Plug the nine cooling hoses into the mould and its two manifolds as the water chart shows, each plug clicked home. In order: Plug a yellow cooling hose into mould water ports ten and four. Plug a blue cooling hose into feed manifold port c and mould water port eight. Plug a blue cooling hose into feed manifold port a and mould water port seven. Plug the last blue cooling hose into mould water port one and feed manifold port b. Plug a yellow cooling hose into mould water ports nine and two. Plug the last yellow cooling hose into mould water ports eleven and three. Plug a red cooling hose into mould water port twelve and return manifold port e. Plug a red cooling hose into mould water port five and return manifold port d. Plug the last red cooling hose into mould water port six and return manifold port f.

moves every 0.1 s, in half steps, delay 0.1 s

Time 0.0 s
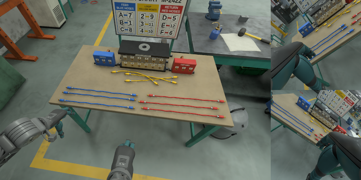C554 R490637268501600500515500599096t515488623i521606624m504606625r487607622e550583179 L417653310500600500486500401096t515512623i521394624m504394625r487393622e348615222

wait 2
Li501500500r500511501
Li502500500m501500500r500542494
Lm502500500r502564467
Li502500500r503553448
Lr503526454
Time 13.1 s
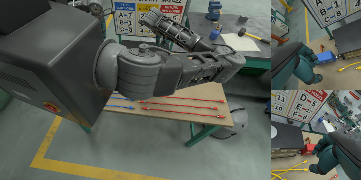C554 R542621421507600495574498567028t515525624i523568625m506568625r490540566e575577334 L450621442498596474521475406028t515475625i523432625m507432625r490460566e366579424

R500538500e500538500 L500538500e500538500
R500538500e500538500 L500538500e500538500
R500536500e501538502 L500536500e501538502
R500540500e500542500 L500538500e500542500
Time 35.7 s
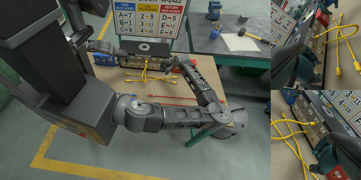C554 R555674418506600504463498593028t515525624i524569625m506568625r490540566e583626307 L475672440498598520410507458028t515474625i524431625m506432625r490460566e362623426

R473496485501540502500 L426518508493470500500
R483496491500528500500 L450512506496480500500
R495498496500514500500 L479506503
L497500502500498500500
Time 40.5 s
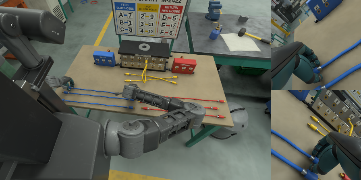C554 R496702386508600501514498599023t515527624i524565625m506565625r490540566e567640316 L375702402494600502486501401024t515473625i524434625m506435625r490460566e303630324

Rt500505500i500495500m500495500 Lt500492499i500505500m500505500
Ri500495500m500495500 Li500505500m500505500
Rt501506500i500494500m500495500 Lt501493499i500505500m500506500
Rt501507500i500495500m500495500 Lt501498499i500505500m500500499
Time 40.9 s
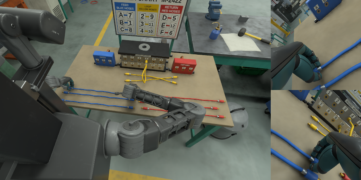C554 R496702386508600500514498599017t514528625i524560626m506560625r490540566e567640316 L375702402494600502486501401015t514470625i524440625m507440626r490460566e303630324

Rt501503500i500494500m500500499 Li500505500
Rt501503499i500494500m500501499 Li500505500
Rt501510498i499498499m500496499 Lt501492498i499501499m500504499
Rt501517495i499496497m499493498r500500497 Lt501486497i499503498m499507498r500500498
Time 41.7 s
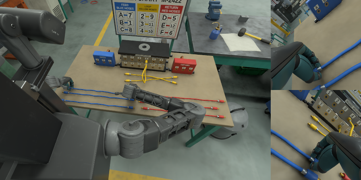C554 R496702386508600500514499599011t514530625i524555625m506557626r490540563e567640316 L375702402494600502486501401011t514469624i523444625m506442625r490460564e303631324

R497430505502498500500r500500497 L507432503
R496404509502486500500 L511404506502510500500r500500497e491466496
R498400511500474500500r500501497 L514398508502522500500e491462494
R501410514500462500500 L518408509500534500500r500499497e493466495
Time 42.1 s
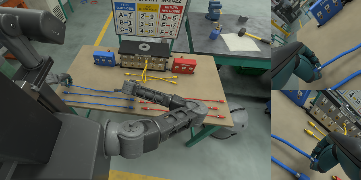C554 R495690387508600502511498599011t515530625i524555625m506557626r490540560e569636316 L376691402494600503484502401011t515469624i524444625m506441625r490460560e302627324

R503426516500452500500 L520426509500542500500e498476498
R499442518500448500500r500501498 L524442510500544500500e503480508
R495454519500448500500 L528452511500546500500r500499498
R491472520500448502500 L534472510500546500500
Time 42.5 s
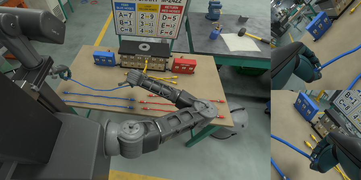C554 R495673390507600504478498598011t515530625i524555625m506557626r490541558e572627312 L381674404494600505457502410011t515469624i524444625m506441625r490459558e301621323

R487488519500446502500r500501499 L538488509500546498500
R481498518500446500500 L542500507498544498500r500499499
R475500519500448500500 L546500508500544500500
R471502521500448500500 L552500507500544500500
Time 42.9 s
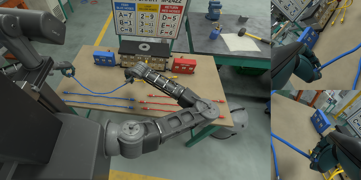C554 R492670394505600506443498582011t515530625i524555625m506557626r490543556e572626313 L389670406497600505430501429011t515469624i524444625m506441625r490458556e304620328

R469502520500450500500e484502535 L554500507500544500500
R472500515500458500500e482502536 L547502504500536498500
R476498512500468500500 L537500503500528498500
R485502507500482502500 L520502500500516500500
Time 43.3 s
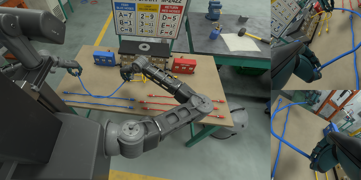C554 R486670398503600507418498558011t515530625i524555625m506557626r490543556e569627320 L399670407499600506412502453011t515469624i524444625m506441625r490457555e310622336

hold
hold
hold
hold
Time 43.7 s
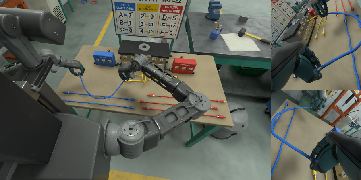C554 R484670399501600507414497551011t515530625i524555625m506557626r490543556e568628322 L402671407499600506408502460011t515469624i524444625m506441625r490457555e311622338

B504500497
B516498490
R500498502 B532496481
B546495473
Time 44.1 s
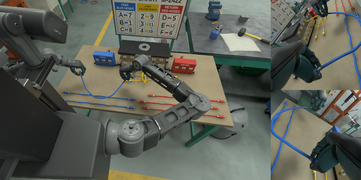C554 R487670401501600507415497553011t515530625i524555625m506557626r490543556e568628322 L405671411499600506408501461011t515469624i524444625m506441625r490457555e312622342

B552495469
B550496470
R500502498498500499500 B541498476
B525500485
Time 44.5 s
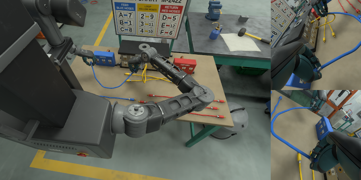C554 R501669418502600507420497560011t515530625i524555625m506557626r490543556e575628331 L420670436500600506405502470011t515469624i524444625m506441625r490457555e321622372

hold
hold
hold
hold
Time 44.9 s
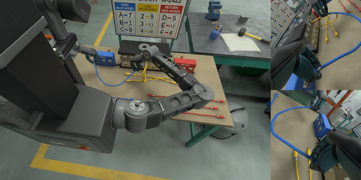C554 R503670420503600506421498561011t515530625i524555625m506557626r490543556e576628335 L422671439500600506404501471011t515469624i524444625m506441625r490457555e324622382

hold
hold
L499500498
hold
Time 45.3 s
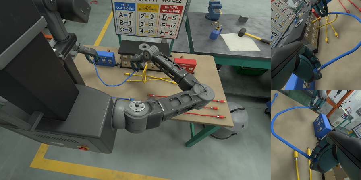C554 R503670421503600506421498561011t515530625i524555625m506557626r490543556e576628334 L422671439500600506404502471011t515469624i524444625m506441625r490457555e324622381

hold
hold
R498500521500486500500 L517500507500512500500
R496502541500470500500 L534502517500526500500
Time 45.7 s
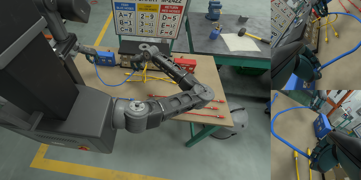C554 R503670421503600506420498560011t515530625i524555625m506557626r490543556e576628334 L422671439500600506404502472011t515469624i524444625m506441625r490457555e324622381

R489514560500458500500 L553516523500536500500
R482532564500456500500 L562534525500538500500
R477566553501462502500 L562566517500534500500
R477588541501470502500 L552588511500526500500
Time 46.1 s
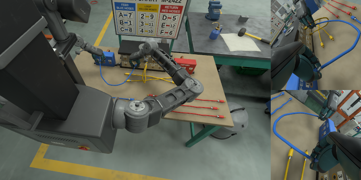C554 R500675433500600506406498535011t515530625i524555625m506557626r490543556e569633346 L434676444501600506400502497011t515469624i524444625m506441625r490457555e335626389

R479588527500478500500 L540588507500518500500e550536518
R481566520502484499500 L531566507500512500500
R490534514502492499500 L518534505502508499500
R497512505 L507512502
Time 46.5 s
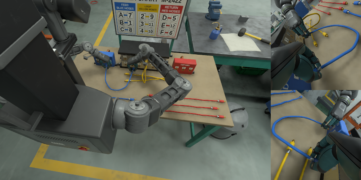C554 R496691439499600506402498520011t515530625i524555625m506557626r490543556e560640355 L442692445502600505401501510011t515469624i524444625m506441625r490457555e346634394

R500500500500500500500
R499500498
hold
hold
hold
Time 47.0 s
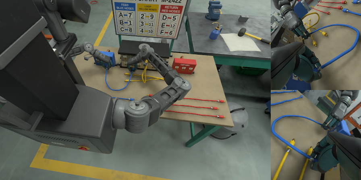C554 R496692439499600506402498520011t515530625i524555625m506557626r490543556e560641355 L442692446502600505401502511011t515469624i524444625m506441625r490457555e347635394

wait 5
R494502506504494499500 L508500504502506499500
R488506514506490498500 L515500508506512498500
R484506515506490498500 L518500509506514498500
R490504514506492498500e491496511 L511500509504510501500
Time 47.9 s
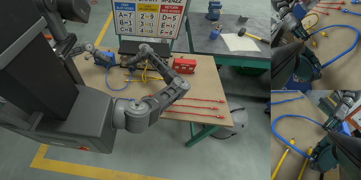C554 R495692440499600508401498516011t515530625i524555625m506557626r490543556e558642356 L444692446503600507401502515011t515469624i524444625m506441625r490457555e349635395

R495502510 L506500506503506501500
R501500510 L503500510
R501500510 L503500510
R501500510 L503500510
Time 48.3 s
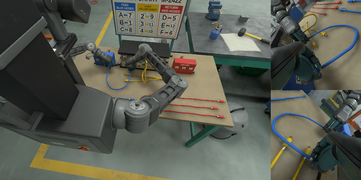C554 R493693443500599511401498512011t515530625i524555625m506557626r490543556e556641359 L445692448503600509402501520011t515469624i524444625m506441625r490457555e352636396

R501500510 L501498510
R501498510 L501498510
R502498512 L500498513
R504498513502500499500 L500500515502500499500
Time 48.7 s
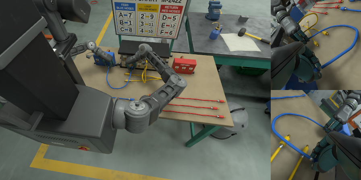C554 R494693445500599511401498512011t515530625i524555625m506557626r490543556e555641360 L446692450503600509402501520011t515469624i524444625m506441625r490457555e354636396

R504498513506500500500 L502498512508500498500
R504496511512500498500 L500496513512500498500
R504496511514500498500 L500496513514500498500
R504494511516500497500 L500496513516500497500
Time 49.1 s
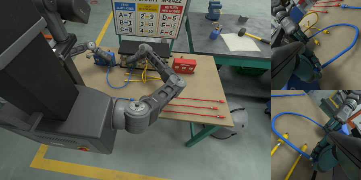C554 R494693446500599514401498512011t516530625i525555625m506557626r490543556e555641360 L446692452504599513402501520011t516468625i524443625m506441625r490457555e354636396

R504494511514502498500 L500496513514500498500
R504496513514502498500 L500494515514498498500
hold
R506494513504500501500
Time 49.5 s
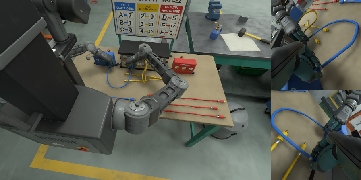C554 R494693447502597523401499512011t517531625i525556625m506558626r490543556e557642358 L446692452505597522402501520011t518468625i524443626m506441626r490457555e351636395

L499494511502500499500
hold
R503496510t499522493i497490497m500489495 Lt499480493i498510496m500511495r500500501
R504498507504500499500t502535484i495483492m499482490r500500501 L497496509504500499500t501466485i496517493m499518491r500500502
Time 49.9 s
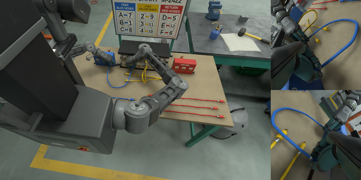C554 R494692448501597524401498512011t517531625i525556625m506558626r490543556e557642358 L446692453506597523402501521011t518468625i524443626m506441626r490457555e351636395

R506498505506500498500t504547474i494476488m498476485 L496496508t504455474i495523488m498524486r500500501
Rt504546473 L496496508504502499500
R507496510502500499500i495475487m498475484 L497496511t505455474i495524488m498525486e498492501
R509494516502498499500r500500499 L498494520t505456474r500500499
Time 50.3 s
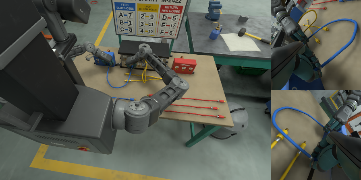C554 R494693447502596526401499511009t517533625i523556626m507558626r490543557e558642357 L446692453506597524402501522009t517466624i523443625m507441626r490457557e350636395

R511492524 L496492526504500499500
R511492524504500501500t505547473m498474485 L496492526t505455473i494525488m499526485
hold
R510492520504502499500
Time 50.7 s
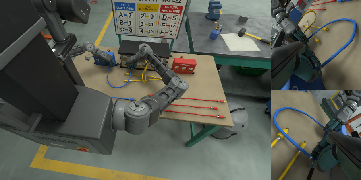C554 R495693448501597526400498509009t517533624i525556626m506558626r490543556e557642358 L446692453507597524403502523009t518466624i525443626m506441626r490457556e351635395

hold
hold
R511492524504502499500 L497492524504500501500
R512492526506502498500 L496492528506500500500
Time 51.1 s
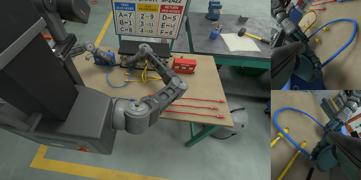C554 R495692448501596526400498509009t518534624i525557626m507558627r490543556e557642358 L446692454507597524403502523009t519466624i526443626m506441626r490457556e351635395

R514490531510502499500 L496490535508498500500
R516488537512504498500 L495490539510496499500
R518486538 L494488542510496499500
R518486538508502498500 L493488544510496499500
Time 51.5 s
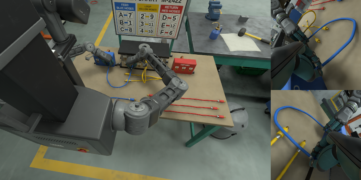C554 R495693449501596530400498509009t518534624i525557626m507559627r490543556e557642358 L446692454508596527403501524008t520465624i527442626m506441626r490457556e351635395

hold
hold
hold
R508492519504502499500 L496494520502498499500
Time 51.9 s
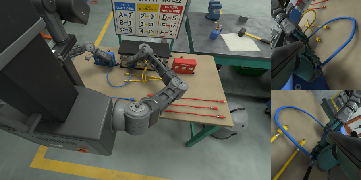C554 R495692449501595530400498508009t519535624i526558626m508560627r490543556e556642358 L446692455508595529403501524008t520464624i527442626m506440626r490457556e351635395

R503496503502500499500t502536482i494479491m497478488 L499498504t502457475i491526488m499526485
R501498502t501513496i498493498m499492497 L499498503500498500500t500467484i493519492m499519490r500501502
R501498504500502500500t500499500i501501500m500501500 Lt497490496i496504497m500503496r500502506
Rt501498500i501504500m500504500 Lt496508500i499492499m502492499r500501507
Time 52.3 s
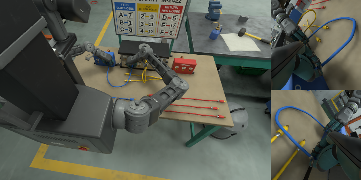C554 R495692449501595530400498507010t518534624i525558626m508559627r490543556e558643357 L446692455508596528403501524009t519465624i526442626m504441626r490457556e349636395

R501498504t501496499i500505499m500505499 Lt497510500i500490499m506489500r500500507
Rt498490499i500512499m499511498r500498504 Lt496512500i500491499m504491500r500501505
Ri498511498m499508498r500497506 L501500502t498507500i499493499
Rt497495500i498506499m499504499r500498508 Lt499502501i499499500m501500500
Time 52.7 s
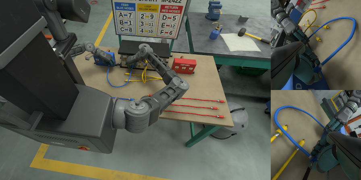C554 R495692450501595530400499508020t519529624i526564626m507565627r490542556e558643357 L445691455508596528403501524026t515473624i525432625m506432625r490459564e349636395

R501496498t498500501i498500500m499499500 L499496498t500499501m499501501r500500502
R500472481500506500500r500500504e521484485 L493476485500496500500
R503450463499514503500i500498501e537472472 L484456474497490499500
R510454457497532503500r500500502 L468464472495476497500i500501500
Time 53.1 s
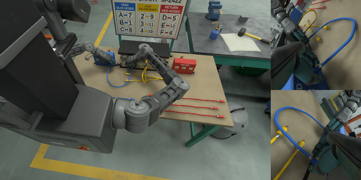C554 R495690448501595530400498510030t516524625i524570625m506569626r490540564e559641355 L445690454508595529403501523029t515475625i524431625m506431626r490460567e348635394

R514472458495546506500i500499500 L455484476493462498500r500500499e440474475
R515482460496552508500 L446496481492454496500
R515486462494554508500 L445500485492452496500
R518488463494554508500 L448504487492452496500
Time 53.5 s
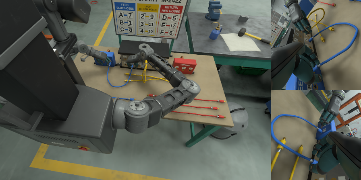C554 R498682439507596527408496538029t516525625i524568626m506569626r490540566e568636346 L436685449503596527400504498028t515475625i524432625m506431626r490460566e336630389

R518486463496556508500 L448502487492454496500
R518486463496556508500 L447502485492454496500
R517486461494554508500 L447502485492452496500
R518486463494554508500 L448502487492452496500
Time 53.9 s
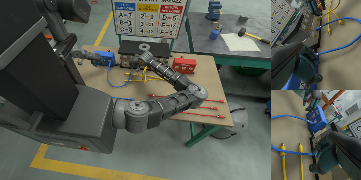C554 R502679431511597521430493571029t516525625i524568625m506569626r490540566e574634337 L425685446498598522407506464028t515475625i524432625m506431626r490460566e326629382

R519486465496556508500 L448504487492452496500
R518488463496556508500 L446504487492452496500
R518486463495554506500 L446502487492452496500
R518486463494554506500e503492497 L446502487494452495500
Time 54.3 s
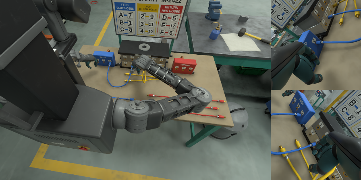C554 R506677423512598513464492593029t516525625i524568625m506569626r490540566e576634332 L413686443494599515425506434028t515475625i524432625m506431626r490460566e319629375

R520486464494554508500 L448502487494454495500
R520486464496554508500 L448502487492454496500
R518488463495552506500 L450502486492454496500
R513488469495546504500 L455504489493460498500
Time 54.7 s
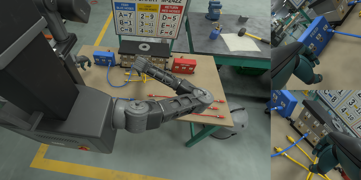C554 R510674415510599505503494600029t516525625i524568625m506569626r490540566e576633331 L402686440493599509452504412028t515475625i524432625m506431626r490460566e314629369

R511490476495536504500 L464502492496470499500e490492488
R507494487497522503500 L482500495497484499500e494492494
Le497492499
R500500500
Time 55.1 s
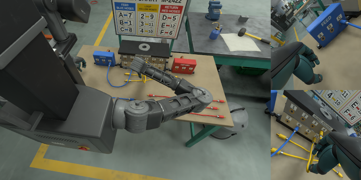C554 R513672409508600501530497595029t516525625i524568625m506569626r490540566e576633333 L394686438494600504473502404028t515475625i524432625m506431626r490460566e312627366

hold
B499500500
B491500504
L500500500 B477500511
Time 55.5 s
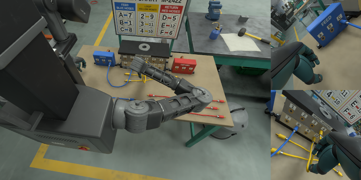C554 R513672409508600500530497595029t516525625i524568625m506569626r490540566e576633333 L395686438494600504473502404028t515475625i524432625m506431626r490460566e312627366

B462500518
B450500523
B444501525
B444503526
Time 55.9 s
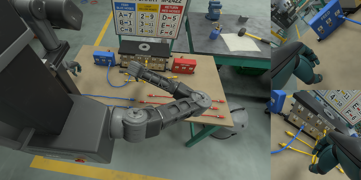C554 R506672399508600500525498597029t516525625i524568625m506569626r490540566e572633325 L386686422494600503478502403028t515475625i524432625m506431626r490460566e307627347

B450504523
B462503518
B477502511
hold
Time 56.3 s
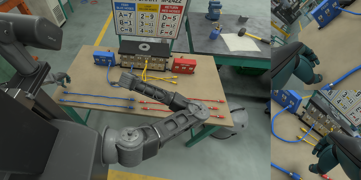C554 R495672381508600501519498598029t516525625i524568625m506569626r490540566e567633313 L374687396493600503484502401028t515475625i524432625m506431626r490460566e300627317

hold
hold
hold
hold
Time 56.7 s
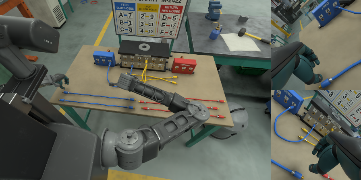C554 R494672381508600501518497598029t516525625i524568625m506569626r490540566e566633312 L373686395493600503485502401028t515475625i524432625m506431626r490460566e300627314

hold
hold
hold
hold
